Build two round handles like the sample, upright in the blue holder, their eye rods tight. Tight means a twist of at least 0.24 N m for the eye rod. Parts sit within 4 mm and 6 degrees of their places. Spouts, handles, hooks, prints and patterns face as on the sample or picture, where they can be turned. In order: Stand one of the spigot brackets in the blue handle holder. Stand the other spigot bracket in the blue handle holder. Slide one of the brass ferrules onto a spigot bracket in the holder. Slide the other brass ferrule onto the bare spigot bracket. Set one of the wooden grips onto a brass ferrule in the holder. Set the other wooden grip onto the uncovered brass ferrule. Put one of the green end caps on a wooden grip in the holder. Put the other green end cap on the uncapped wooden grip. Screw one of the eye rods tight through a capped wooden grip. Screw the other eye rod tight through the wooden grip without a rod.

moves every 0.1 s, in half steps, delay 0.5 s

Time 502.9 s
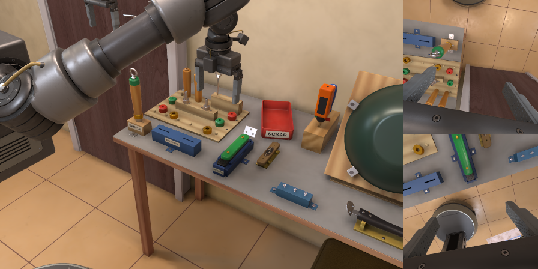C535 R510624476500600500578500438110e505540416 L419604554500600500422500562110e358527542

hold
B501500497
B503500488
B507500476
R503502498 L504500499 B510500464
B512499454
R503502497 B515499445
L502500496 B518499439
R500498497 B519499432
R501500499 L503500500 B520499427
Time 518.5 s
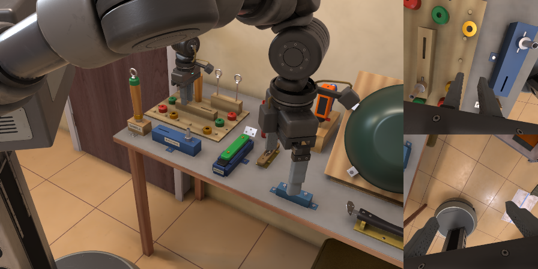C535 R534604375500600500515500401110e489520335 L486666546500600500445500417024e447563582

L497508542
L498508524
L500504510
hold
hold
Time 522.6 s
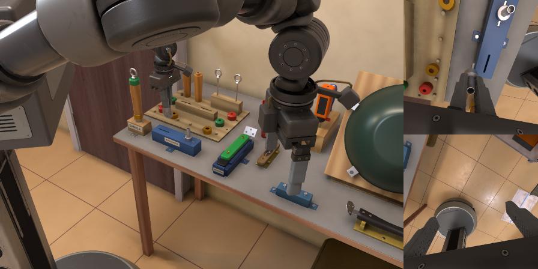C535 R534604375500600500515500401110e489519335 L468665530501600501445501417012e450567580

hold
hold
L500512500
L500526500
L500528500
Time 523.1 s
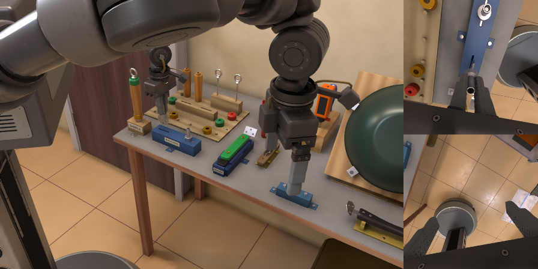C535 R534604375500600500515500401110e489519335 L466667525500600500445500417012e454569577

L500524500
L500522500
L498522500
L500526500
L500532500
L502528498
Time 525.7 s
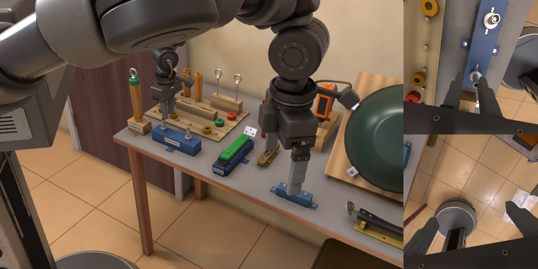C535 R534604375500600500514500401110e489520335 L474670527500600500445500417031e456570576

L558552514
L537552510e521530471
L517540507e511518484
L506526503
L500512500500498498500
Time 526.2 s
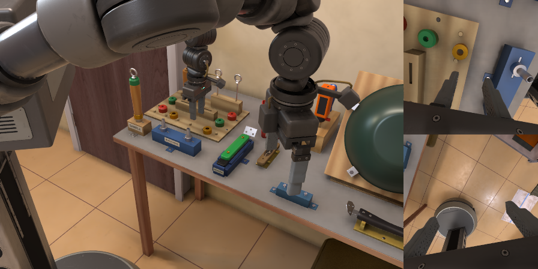C535 R534604375500600500515500401110e489520335 L500677533499600500445499417040e464574568

hold
hold
hold
L500516500
L498532500
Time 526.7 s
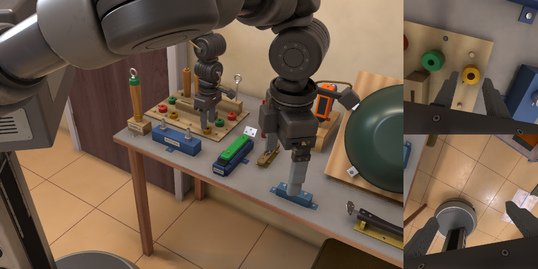C535 R534604375500600500515500401110e489520335 L505686535500600500445500416040e467579564

L498534500
L500522502
L500512500
hold
hold
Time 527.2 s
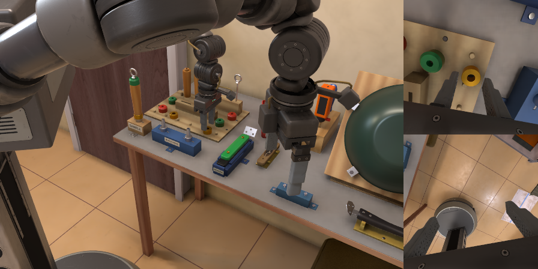C535 R534604375500600500514500401110e489520335 L505690534500600500445500416040e467581563

L500498500500500500485
hold
hold
hold
hold
L500500500500500500493
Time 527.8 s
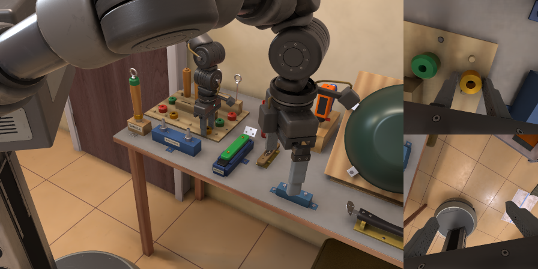C535 R534604375500600500514500401110e489520335 L505693535500600500445500416040e467583562

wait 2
L498480498
L495456495
L489430484
L478414472
L469412456
L463420445
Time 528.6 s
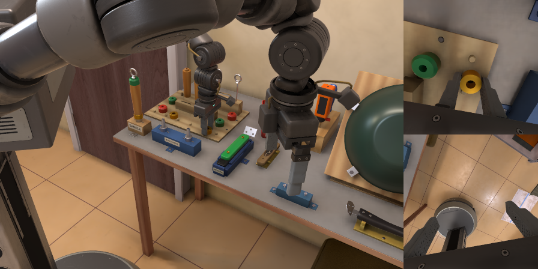C535 R534604375500600500515500401110e489520335 L505693535500600500445500416032e467583562

L458432436
L457442434e515462486
L459452442
L466462452
L476478465
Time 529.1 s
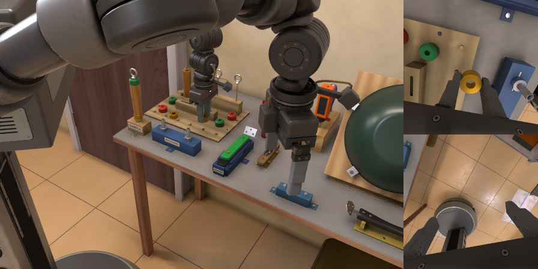C535 R534604375500600500515500401110e489520335 L500675529500600500445500416032e465572566

L485490479
hold
L498500498
hold
hold
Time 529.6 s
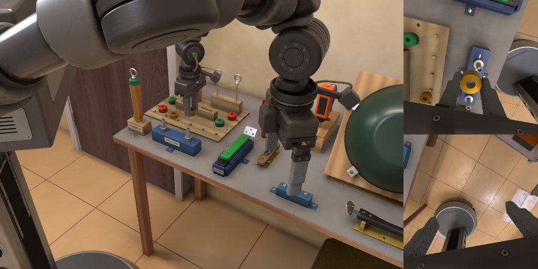C535 R534604375500600500514500401110e489520335 L490659512500600500445500416032e469563562

L500516498
L500536498
L500550500
L500554500
L500544500
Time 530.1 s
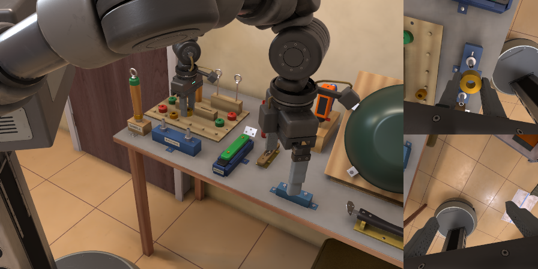C535 R534604375500600500515500401110e489520335 L488659511500600500445500416032e470563562

L500530500
L500522500
L500522500
L500528500
L500532500
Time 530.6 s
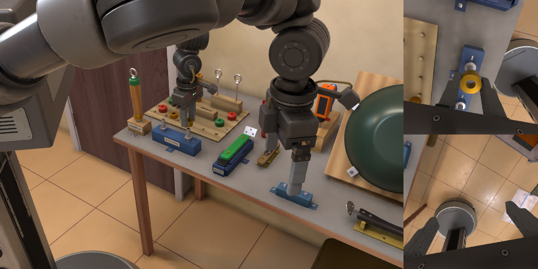C535 R534604375500600500515500401110e489520335 L488670510499600500445500416032e471572560

L500528500
L498522500
hold
L500502500
hold
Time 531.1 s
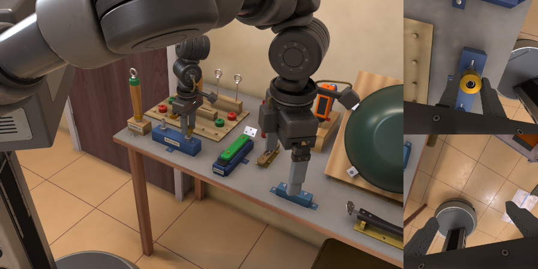C535 R534604375500600500514500401110e489520335 L489678510500600500445500416032e471577559

hold
L500502500500502500510
L500502500500502498509
hold
hold
L500496500
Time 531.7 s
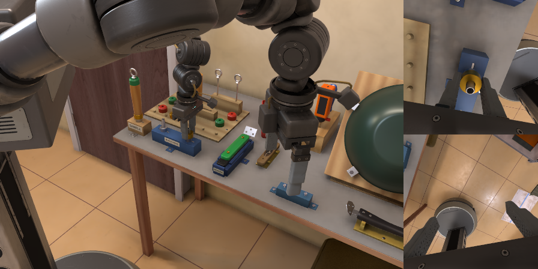C535 R534604375500600500514500401110e489520335 L488680510500600500445500416032e470579559

L500488500
L500476500
L500468500e504472501
L496462510
L491460527
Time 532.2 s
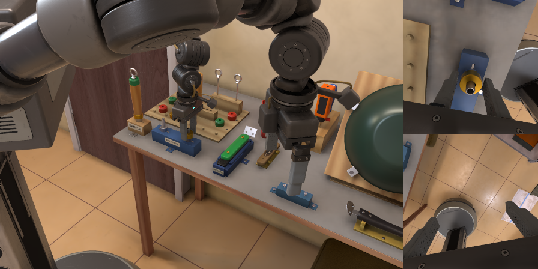C535 R534604375500600500514500401110e489520335 L488681510500600500445500417041e470580559

L483472554
L474492579
L470508594
L469518596
L469524596
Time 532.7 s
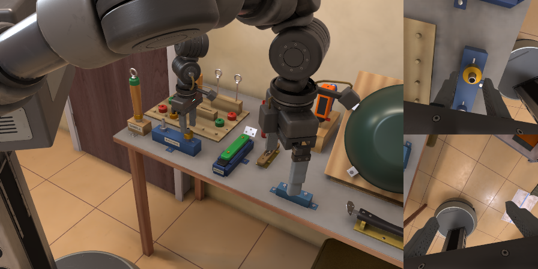C535 R534605375500600500515500401110e489520335 L488672513501600500445501417041e469572562

L469526596e428502551
L470526592e434502541
L473530587e439506534
L475534577
L481536562500498500500
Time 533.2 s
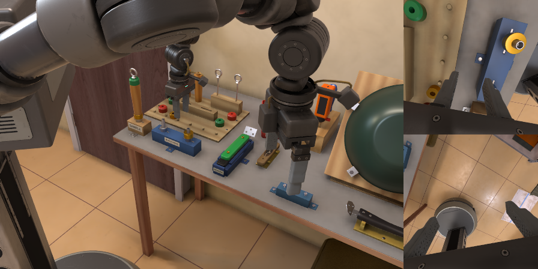C535 R534604375500600500515500401110e489520335 L480674537500600500445500417041e451572579

L487532540
L493526519
L499516506
hold
hold
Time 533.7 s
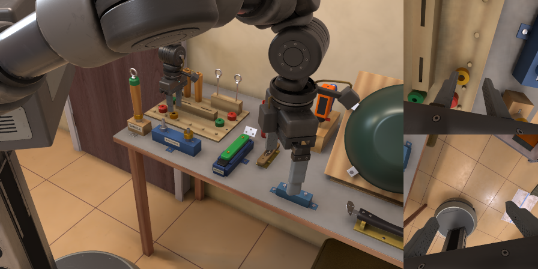C535 R534604375500600500514500401110e489520335 L474682557500600500445500417041e438573587

L500500500
hold
L500508500
L500522500
L498530500
L498526500
L500516500
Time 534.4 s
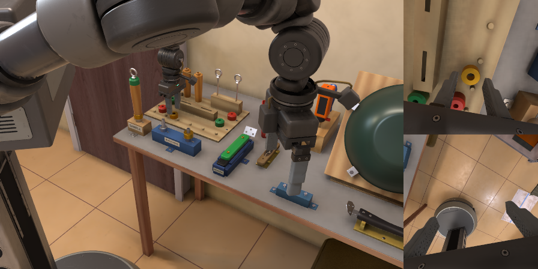C535 R534604375500600500515500401110e489520335 L472687561500600500445500416041e435576588

hold
hold
L500500500500500500485
hold
hold
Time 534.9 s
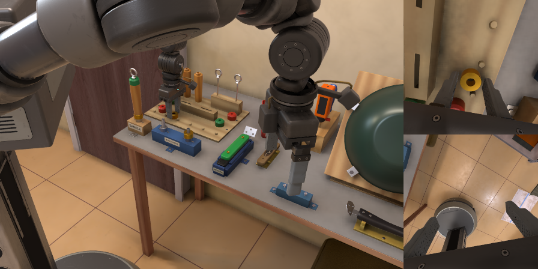C535 R534604375500600500515500401110e489520335 L472692561500600500445500416041e436579587

hold
hold
L500500500500500500492
hold
hold
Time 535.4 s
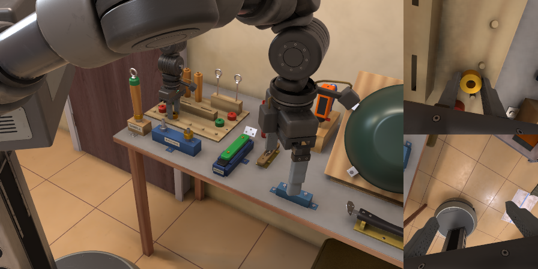C535 R534604375500600500515500401110e489520335 L472693561500600500445500416032e436580587

L500482498
L499460494
L497438481
L494424466
L490422452e506462501
L488428437e519466493
L487438425e533468487
L485446420
L485454420
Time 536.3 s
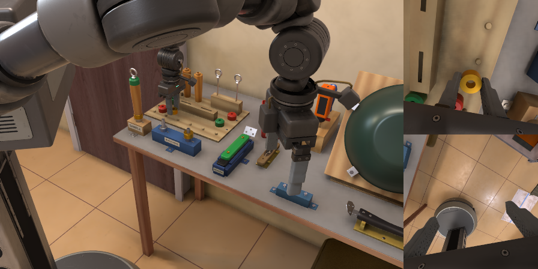C535 R534604375500600500515500401110e489520335 L472685559501600500445500416032e435576588

L487458425
L489466435
L491474448
L492486464
L495494479
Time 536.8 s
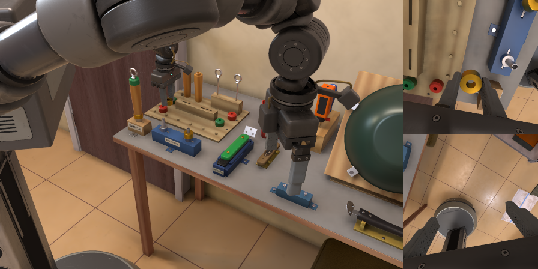C535 R534604375500600500514500401110e489520335 L469667542501600500445501416032e440567586

L498498489
hold
hold
hold
L500518500
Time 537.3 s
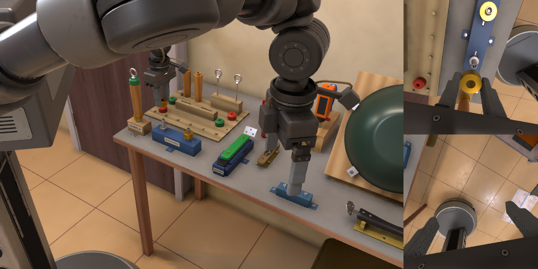C535 R534605375500600500515500401110e489520335 L466659526500600500445500416032e452564579

L500536500
L500548500
L502552500
L500544500e503528494
L500530500e503516496
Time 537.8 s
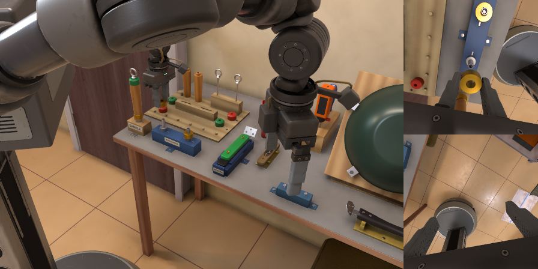C535 R534604375500600500515500401110e489520335 L466660525500600500445500416032e453565578

L500522500
L498522500
L498528500
L500534500
L500530500
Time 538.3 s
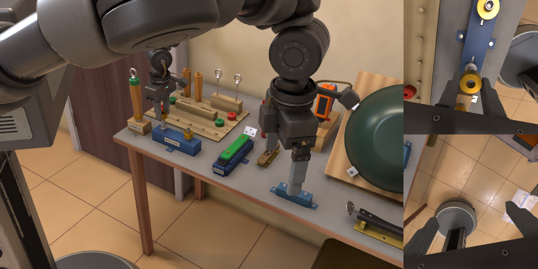C535 R534604375500600500514500401110e489520335 L466671525500600500445500416032e454572577

L500520498
L500510500
hold
hold
L500502500
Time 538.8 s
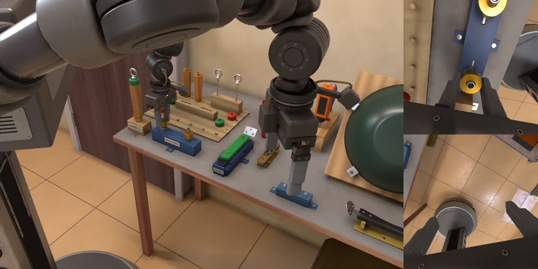C535 R534604375500600500514500401110e489520335 L466679525500600500445500416032e454578576

L500502500500500500510
L500502500500500500508
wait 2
L500496500
L500480500
L501460504
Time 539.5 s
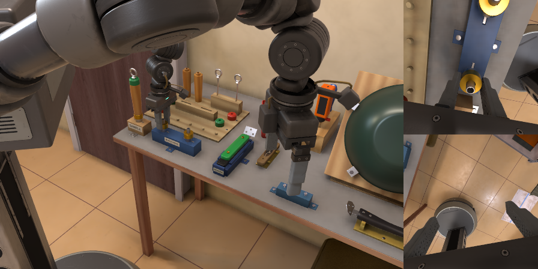C535 R534604375500600500515500401110e489520335 L466681525500600500445500416032e454579576

L507436515
L512420526500500500503
L520422548e465434528
L529438566
L535460581
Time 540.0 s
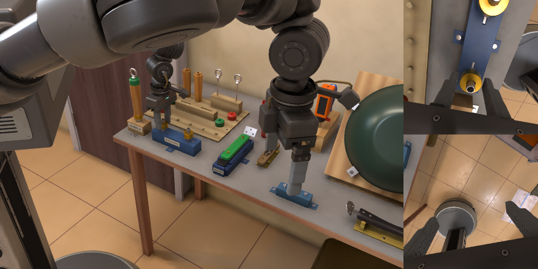C535 R534604375500600500514500401110e489520335 L466678525500600500445500416040e453576577

L537478590
L541490592
L541496592
L543498593
L541500590
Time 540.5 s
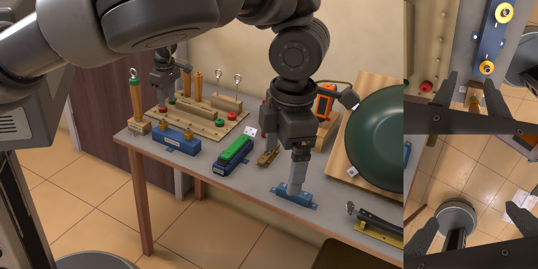C535 R534604375500600500515500401110e489520335 L471660537500600500445500416043e443563585

L541500592
L541498594e504492499
L541498590
L538500584
L531502570
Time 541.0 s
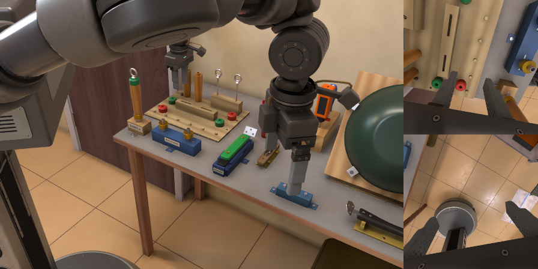C535 R534604375500600500514500401110e489520335 L481658560500600500445500416043e435562589

L525502555
L518504538
L510506522
L503504509
hold
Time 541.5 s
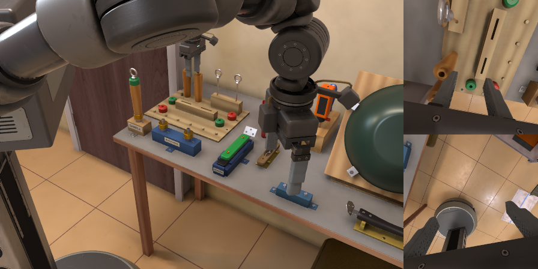C535 R534604375500600500515500401110e489520335 L493658587500600500445500416043e439561587

L500500500
hold
L500502500
L500512500
L500526500
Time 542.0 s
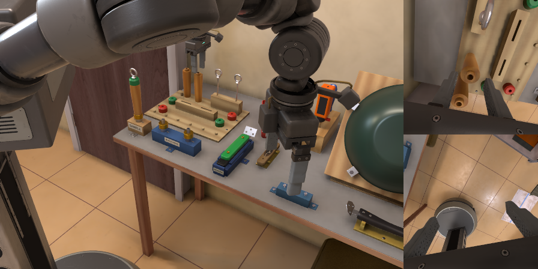C535 R534604375500600500515500401110e489520335 L496659594500600500445500416043e442562586

L500544500
L498556500
L500552500
L500542500
L500530500
L500518500
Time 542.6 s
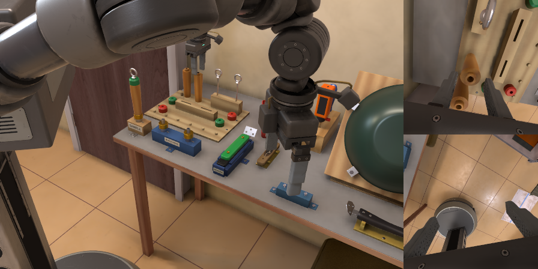C535 R534604375500600500514500401110e489520335 L496663594500600500445500416043e443565585

hold
L500502500
L500500500500500500484
hold
hold
